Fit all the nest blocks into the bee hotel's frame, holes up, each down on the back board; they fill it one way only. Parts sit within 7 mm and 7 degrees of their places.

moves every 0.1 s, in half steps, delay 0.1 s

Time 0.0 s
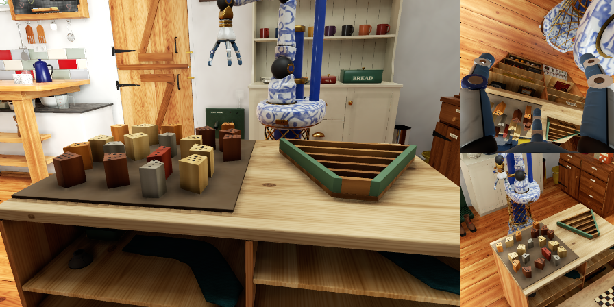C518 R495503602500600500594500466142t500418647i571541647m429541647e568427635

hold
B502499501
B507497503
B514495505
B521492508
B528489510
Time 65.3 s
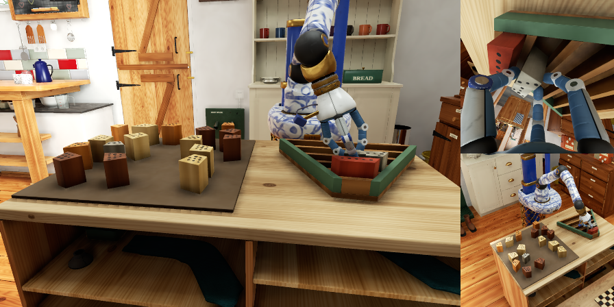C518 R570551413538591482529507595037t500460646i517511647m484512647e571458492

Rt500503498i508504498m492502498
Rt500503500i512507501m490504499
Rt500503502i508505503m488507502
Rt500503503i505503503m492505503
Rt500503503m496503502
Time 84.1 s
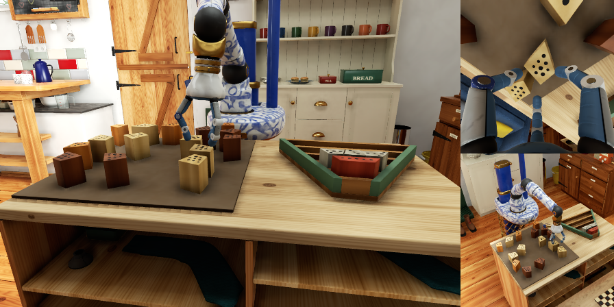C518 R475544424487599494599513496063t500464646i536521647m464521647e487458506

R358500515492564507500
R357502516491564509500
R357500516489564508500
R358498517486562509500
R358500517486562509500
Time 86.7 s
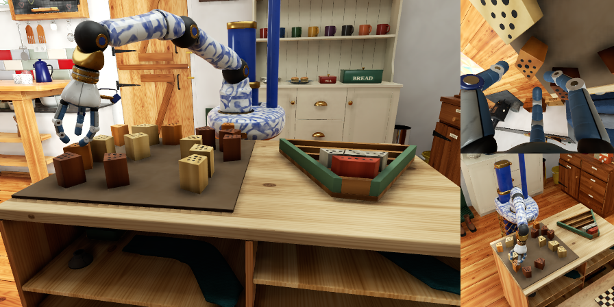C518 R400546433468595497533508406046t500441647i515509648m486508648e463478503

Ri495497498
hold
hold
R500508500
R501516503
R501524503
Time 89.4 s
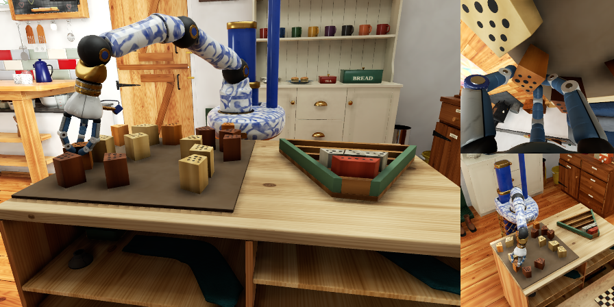C518 R399553435468595497533508406031t500454647i510507648m489508647e463478503

R536454496502486501500
R568422494502472501500
R597404491502462501500
R623418489502454501500
R634448488502448501500
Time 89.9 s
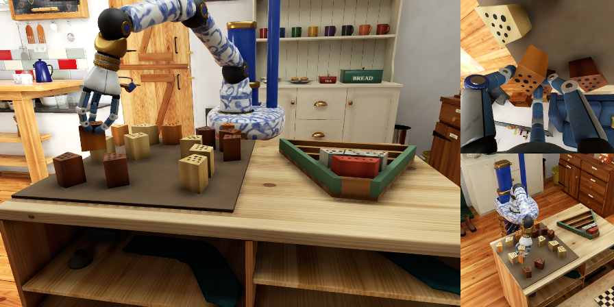C518 R420535432469594489558510419031t500454647i510507648m490508647e474458511

R640476486503444499500
R643492488503444499500
R643498488502446501500
R642500490502446501500
R642500490502446501500
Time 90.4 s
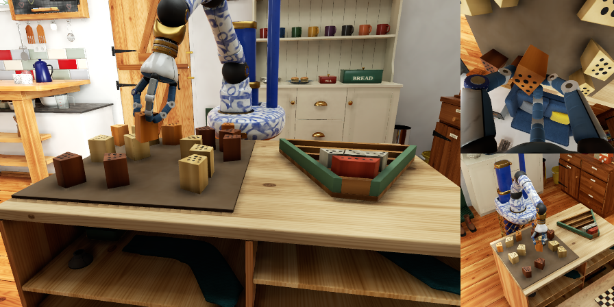C518 R459532428477594476590512459031t500454647i510508648m490508647e487445519

R642500490503446499500
R642500490503444499500
R641500492500444500500
R643500493500446500500
R643500493500446500500
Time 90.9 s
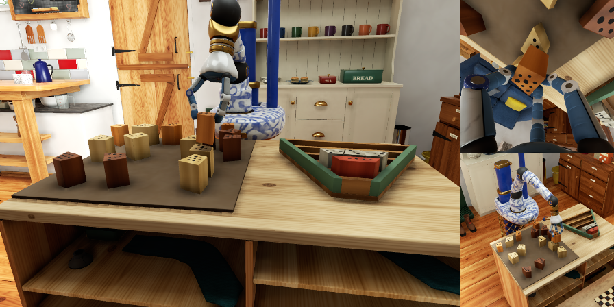C518 R498532426490594468599513509031t500454647i510508648m490508647e495442521

R645502494500446500500
R644500495500446500500
R644498495500444500500
R644500495498444499500
R644500495498446499500
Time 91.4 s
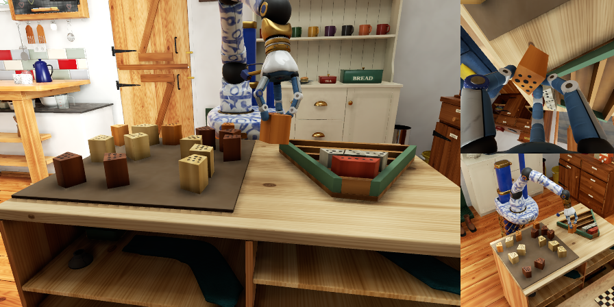C518 R538532424506594467581514557031t500454647i510508648m490508647e503446515

R645500498497446501500
R642500499497446501500
R641500501498446499500
R633502499498450499500
R617508500498454499500
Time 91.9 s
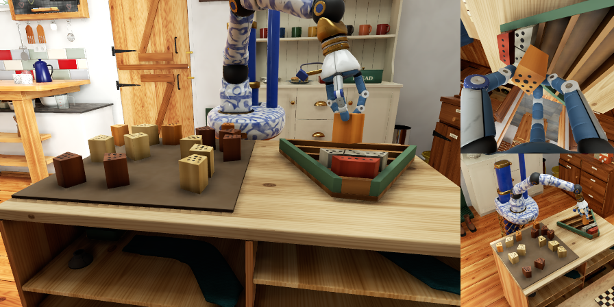C518 R577533424520594474543516589031t500454647i510507648m490508647e515458503

R588524500498466499500
R556538500499478497500
R527536500499490497500
R506526501
R497516501
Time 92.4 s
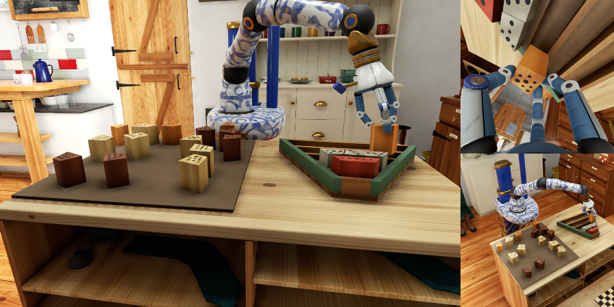C518 R591541424525594478526516595031t500454647i510508648m490508647e522468498

R498510499
R500504500498500499500
R500502500
hold
hold
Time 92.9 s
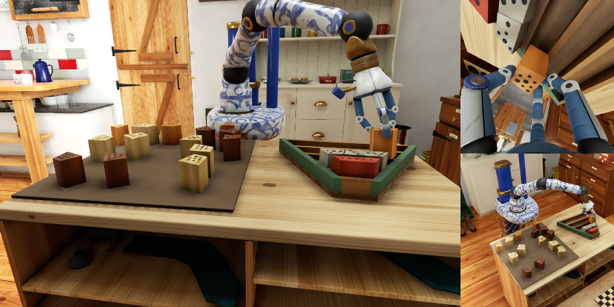C518 R591542424526594477526516595031t500454647i510507648m490508647e522468498

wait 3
R498498499499500502500
R495498497500502504500
R491498495501502507500
R493500496500502504500
R496504498
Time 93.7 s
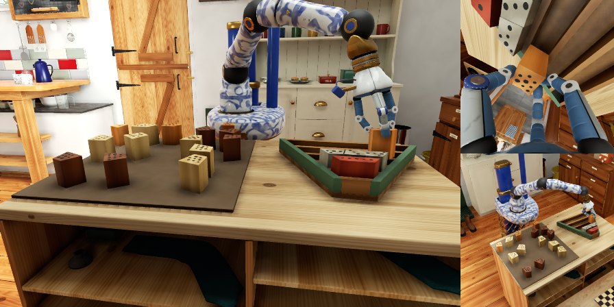C518 R590542423522595477527517595031t500454647i510508648m490508647e523468498

R498508499
R500510500
R503508504
R504504505
R504502502
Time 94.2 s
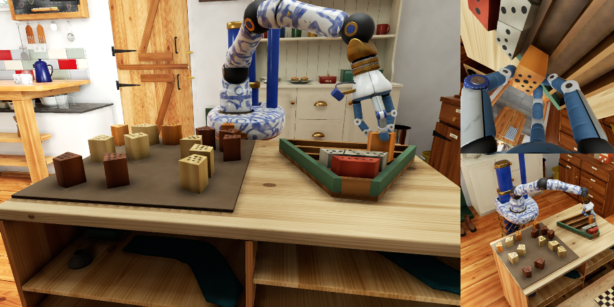C518 R590544423522595477527517595031t500454647i510508648m490508647e524469498

R502504501502500501500
R499506497505500498500
R499506493510500498500
R497508492511500497500
R499510493511500497500
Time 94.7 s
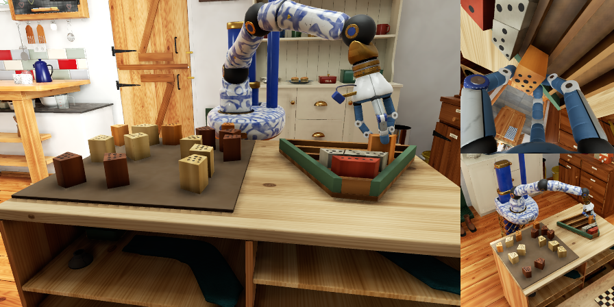C518 R590546423523596482527512596031t500454647i510507648m490508647e524473496

R496508494508500497500
R498508495505500498500
R498510495505500498500
R499510497
R500510500t500501500i500497498m501497500
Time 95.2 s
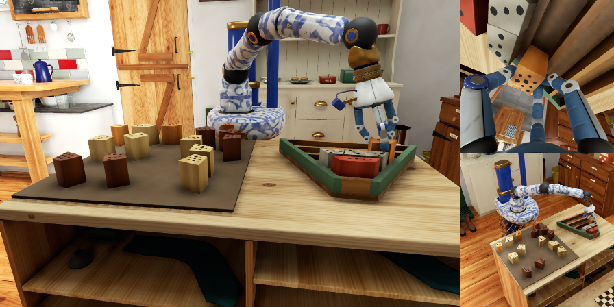C518 R590549421525596488527505596031t500454647i510507648m490508647e526479493

R500508500500500500500t500502500i500496497m501496500
R500508500t500503500i500495497m501494500
R500508500t500507499i500493496m502492498
R498506499t500509499i500492498m502492498
Rt500512498m502491496
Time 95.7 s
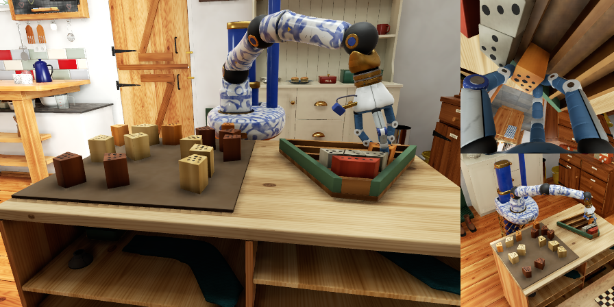C518 R590551421525596488527505596032t500452647i511506645m490506648e526480493

hold
hold
Rt500504500i508504499m492505500
Rt500506499m492504499
Rt500508499m492504499
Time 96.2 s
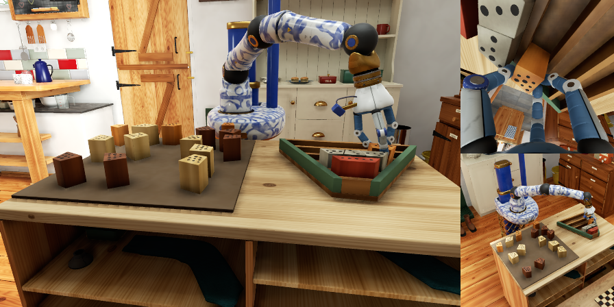C518 R590551421525596488527505596035t500453647i513508645m488509647e526480493

R500500500t500509499i508503499m492503499
Ri508502498m490502499
Ri509502498m488502500
Rt500504499i509502498m485503501
hold
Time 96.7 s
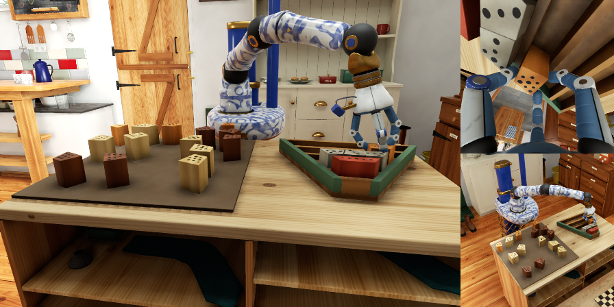C518 R590551421525596488527505596050t500458647i525513643m474514646e526480493

Rt500496500i509506503m495506503
Rt500493500i505505503m500504502
Rt500492500m503502501
Rt500494501
Rt500497501
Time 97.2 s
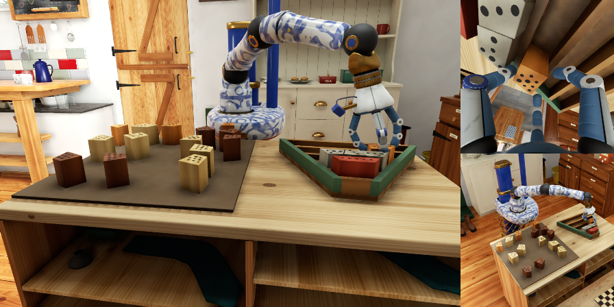C518 R590551421525596488527505596066t500452646i533519645m468519648e526480493

Rt500501502
R498498499t500505501
R500482500t500507500
R499464502503502499500t500509498
R488462510504510500500t500506497
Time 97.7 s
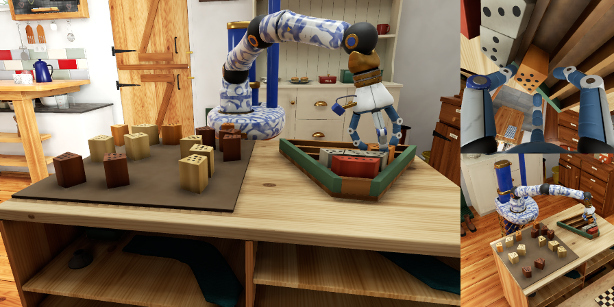C518 R590549421525596488527505596063t500456648i533519645m469519648e526479494

R474472520507522499500t500502497
R449484537514546498500t500496500i500500501m499500500
R427494555523566498500t500495501m499500499
R408498570528582499500t500496502e434422540
R398498576531592500500
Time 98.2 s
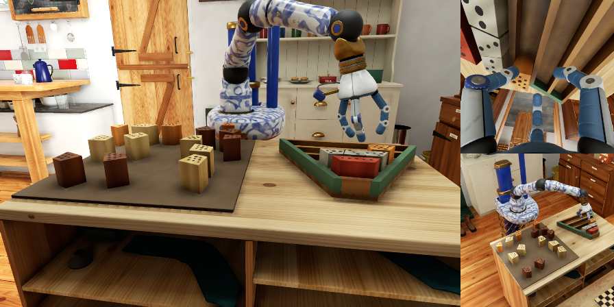C518 R574544433522597491569491571063t500456646i533519646m468518647e513462501

R394498580530596502500
R394500580529596504500m499500500
R394500580529596506500
R394500578528596507500
R394498578527598509500
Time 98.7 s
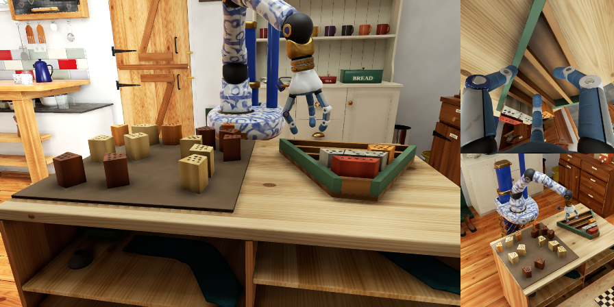C518 R548544453516599498599484495064t500455647i533519646m468518647e503443519

R394498580524598510500
R394500580523598512500
R393500578522598514500
R393500578520598515500
R394498578519596516500
